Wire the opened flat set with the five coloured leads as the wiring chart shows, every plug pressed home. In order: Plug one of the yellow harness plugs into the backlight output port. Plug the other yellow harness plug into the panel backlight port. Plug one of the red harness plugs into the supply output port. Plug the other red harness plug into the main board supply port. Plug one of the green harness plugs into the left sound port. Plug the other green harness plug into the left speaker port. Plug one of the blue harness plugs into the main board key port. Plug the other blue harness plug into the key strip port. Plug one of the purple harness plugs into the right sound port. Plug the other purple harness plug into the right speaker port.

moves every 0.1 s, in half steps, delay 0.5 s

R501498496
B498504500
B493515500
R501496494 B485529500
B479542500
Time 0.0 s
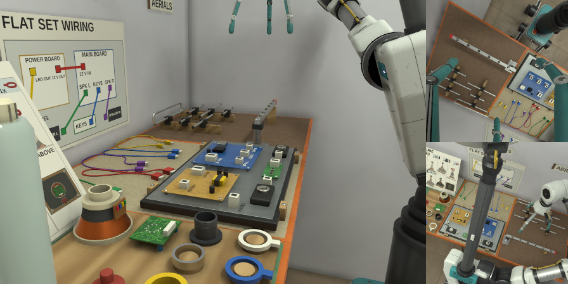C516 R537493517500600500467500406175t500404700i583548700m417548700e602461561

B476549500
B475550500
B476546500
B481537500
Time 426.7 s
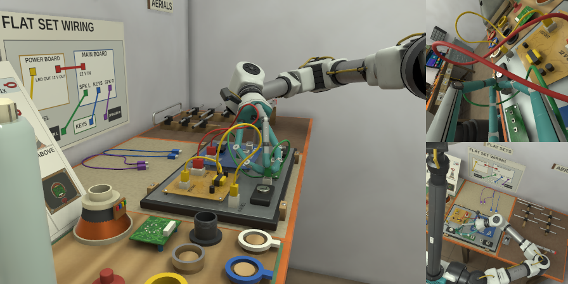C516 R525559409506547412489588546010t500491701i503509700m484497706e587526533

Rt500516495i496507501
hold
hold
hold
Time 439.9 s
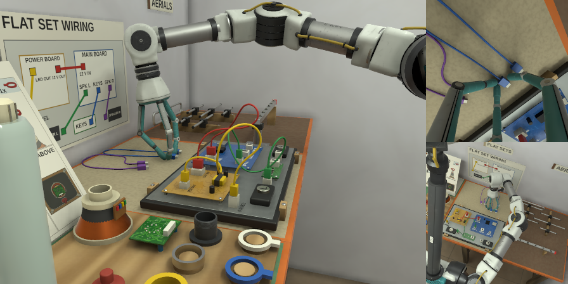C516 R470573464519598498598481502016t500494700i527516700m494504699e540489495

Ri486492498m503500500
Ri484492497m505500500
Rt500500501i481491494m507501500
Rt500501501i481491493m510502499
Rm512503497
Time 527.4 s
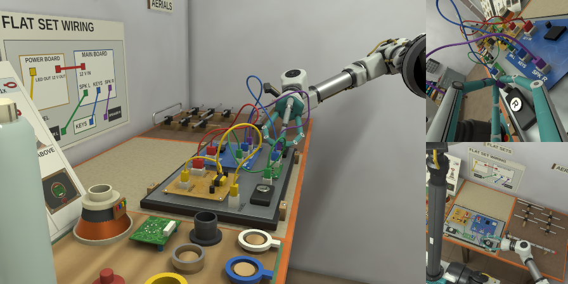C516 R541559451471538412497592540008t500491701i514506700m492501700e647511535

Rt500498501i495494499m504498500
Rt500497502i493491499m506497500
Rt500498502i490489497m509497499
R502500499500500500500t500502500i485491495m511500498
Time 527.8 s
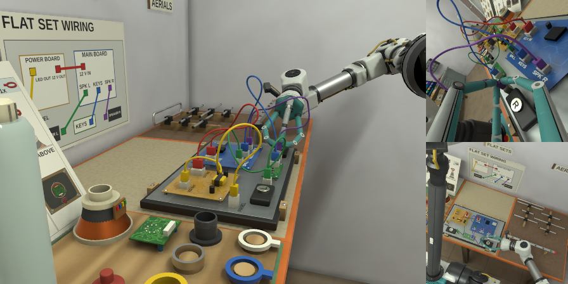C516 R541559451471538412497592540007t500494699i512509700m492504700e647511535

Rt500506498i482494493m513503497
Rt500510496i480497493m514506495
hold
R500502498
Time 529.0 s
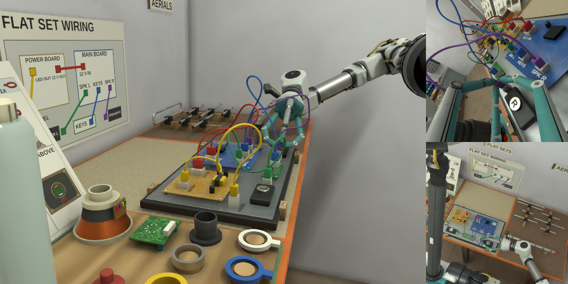C516 R541560451471537412497592540008t500491700i514505699m492502699e647511535

Rt500501499i495498499m503499499
Rt500502499i493496498m505499499
Rt500505498i489496497m507499498
Rt500510496i485499496m509503498
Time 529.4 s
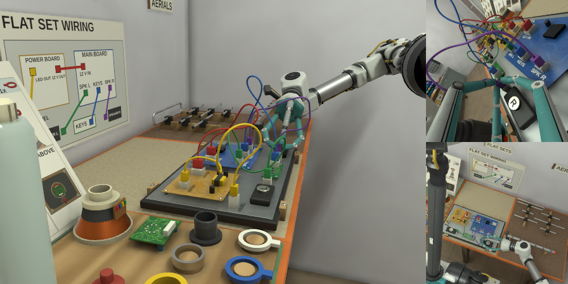C516 R541561451471537412497592539007t500493700i513507700m492504700e647511535

Rt500515495i481501495m511505497
Rt500518494i478502494m513507497
hold
R500508498
R500512500
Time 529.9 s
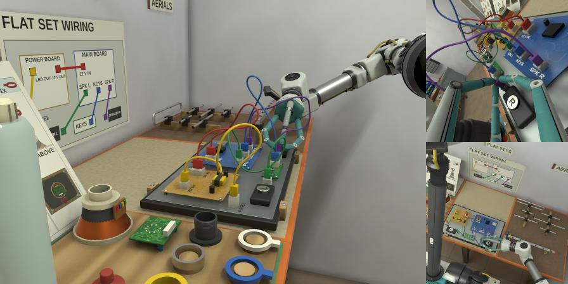C516 R541561451471537412497592540009t500489701i514503700m492501700e647511535

Rt500503500i496499499m503500500
Rt500505500i493499498m505500499
R500506498t500508498i489499497m507502498
R501500496t500514496i485502496m509505497
R499494496t500519494i482503495m511507497
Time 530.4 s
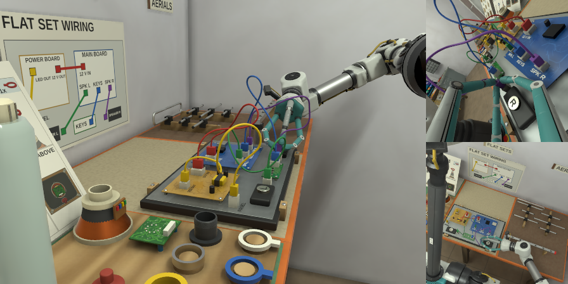C516 R541561451471537412497592540008t500492700i513506700m492503700e647511535

R499492496t500521491i479504493m513508496
hold
hold
hold
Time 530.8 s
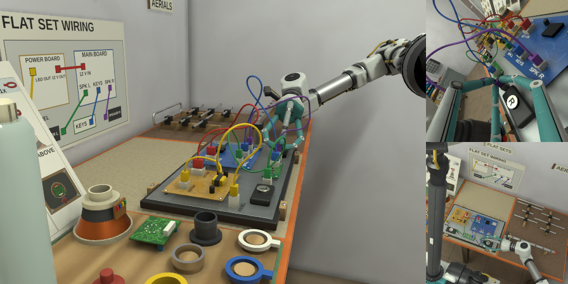C516 R541561451471537412497592539009t500489701i514504700m492501700e647512535

hold
Rt500491502i496493500m503494500
Rt500487501i494488498m505490499
Rt500488501i491484497m508488498
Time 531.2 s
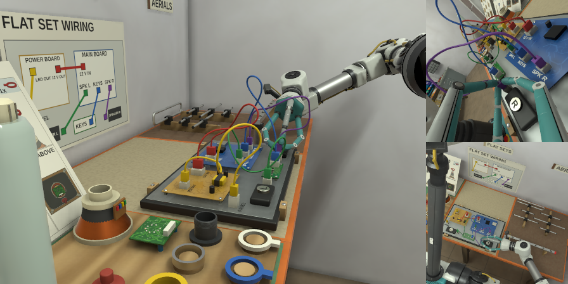C516 R541560451471537412497592540008t500496698i512511700m492507700e647511535

Rt500488500i487487495m511492497
Rt500493501i484490494m513496496
Rt500498501i481494493m515502495
Rt500501501i479498493m515507495
hold
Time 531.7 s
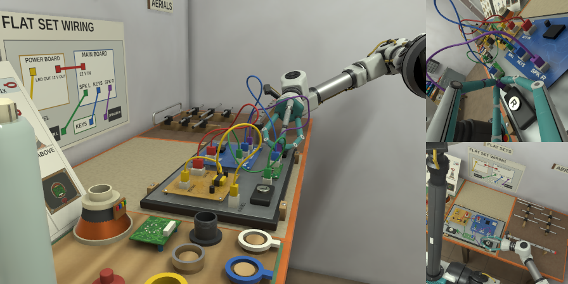C516 R541561451471538412497592540010t500489699i514506701m491502700e647511535

hold
Ri494500497m504503498
Ri492500495m505503497
Ri490500495m507504496
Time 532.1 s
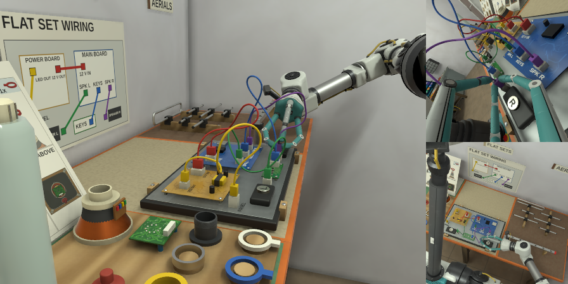C516 R541561451471538412497591540013t500482699i513503701m493499701e647511535

Ri485498495m510505497
Ri482497495m512505498
Ri481497496m514505499
R502498499
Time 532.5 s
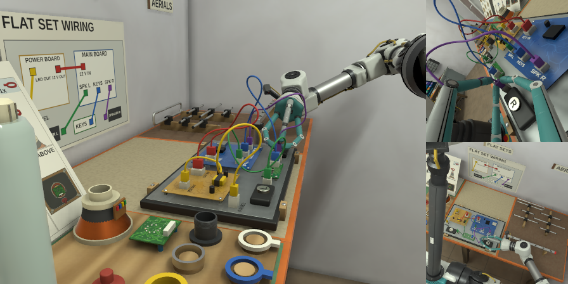C516 R541560451471538412497592540013t500484699i513506701m492502700e647511535

R502494499
R501488496i495498498m502500498
R501486496i492496496m504500497
R501484496i488494495m506499496
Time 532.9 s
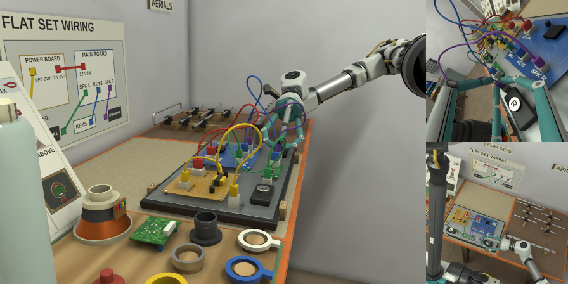C516 R541560451471537412497592540013t500484699i513507700m492503699e647511535

Ri485492494m509498496
Ri482489493m511496496
Ri483487492m514494496
hold
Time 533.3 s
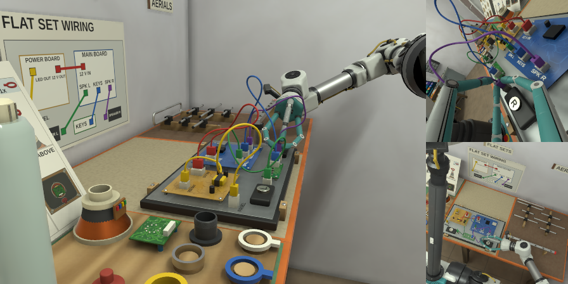C516 R541560451471538412497592540014t500484699i513508701m492504701e647511535

hold
Ri495502500m502506501
Ri493504500m504511501
Ri489504500m506515501
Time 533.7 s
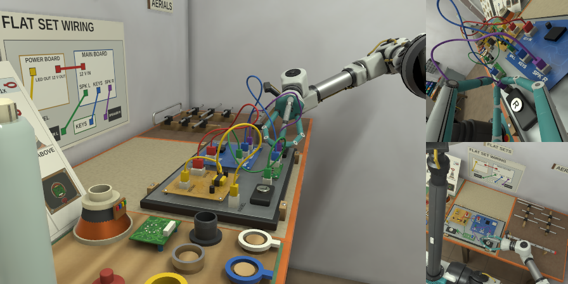C516 R541559451471538412497591540014t500485699i513509701m492505699e648511535

Ri486500498m509513499
Ri483495495m511510498
Ri482491493m513507496
hold
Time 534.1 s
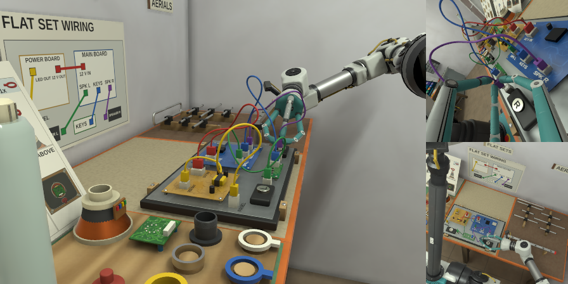C516 R541558451471538412497592540013t500483700i513505700m492499699e648510535

hold
hold
hold
R500498500
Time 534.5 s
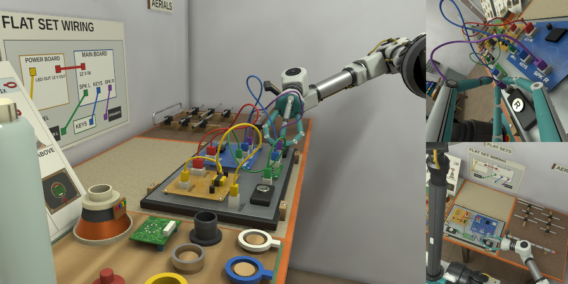C516 R541558451471538412497592540016t500483700i513510702m492506701e648511535

R502496500
hold
R502496500
hold
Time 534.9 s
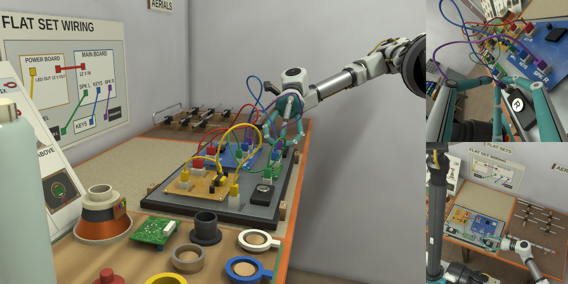C516 R541558451471538412497592540016t500483700i513509702m492506700e648511535

hold
hold
hold
R500498500
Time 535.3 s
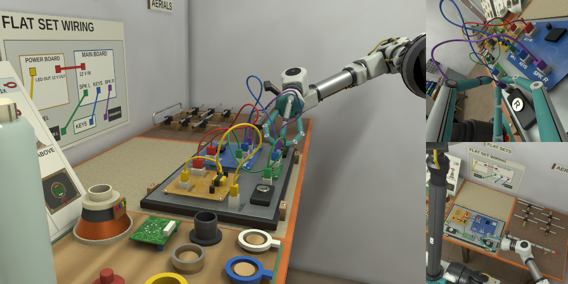C516 R541558451471538412497592540016t500482700i513508702m493508700e648510535

hold
hold
Rt500506500i495496497m503494499
Rt500511500i493494496m504490499
Ri492493495m507488497
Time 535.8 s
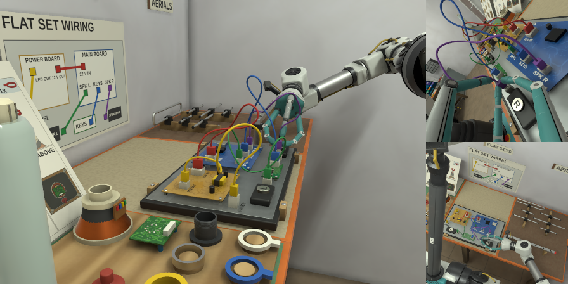C516 R541558451471538412497592540016t500483700i513508702m492508700e648510535

Ri489494494m511492496
Rt500507498i487493494m513498495
Rt500511497i486493495m516504495
Rt500514495i485492495m517508494
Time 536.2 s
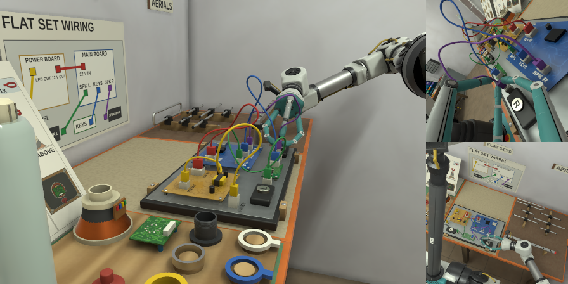C516 R541558451471538412497592540015t500484700i513508702m492507700e648510535

hold
hold
Rt500496501i494494498m503498500
Rt500494502i490491497m504496500
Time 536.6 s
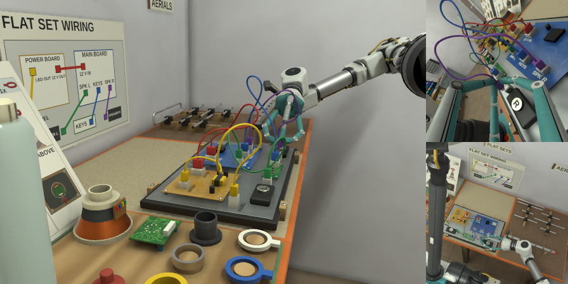C516 R541558451471538412497592540008t500490701i511506699m492497700e648510535

Rt500493502i486489495m506495500
Rt500497501i483490494m508498499
Rt500502499i481492492m511503498
Rt500508498i480495492m514508496
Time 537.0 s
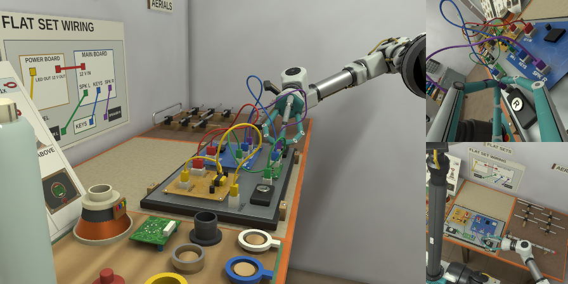C516 R541558451471538412497592540006t500496699i513509701m493505699e648510535

hold
hold
R501498496t500502499i496498499m505503498
Rt500502499i495495498m508503497
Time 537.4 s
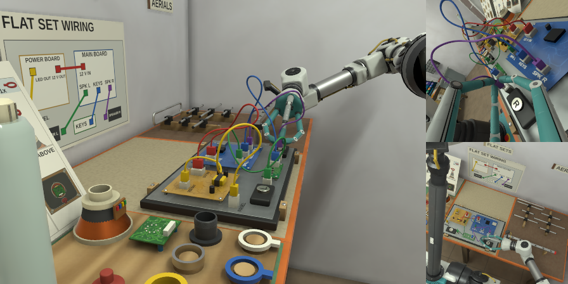C516 R541558451471538412497592540009t500488701i512503700m492498701e648510535

Ri492493496m510503495
Ri488491494m512502495
Rt500502499i483491493m512501496
Ri480492493m513499498
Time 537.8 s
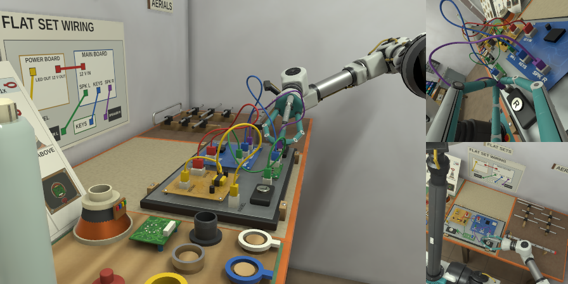C516 R541558451471538412497592540007t500493700i511508700m492503701e648510535

hold
hold
hold
hold
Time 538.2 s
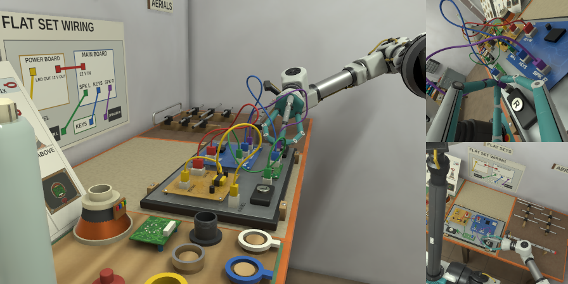C516 R541558451471538412497592540007t500494699i515506701m494505698e648510535

hold
R503496497503504497500
R503494497505506495500
R503494497505506495500
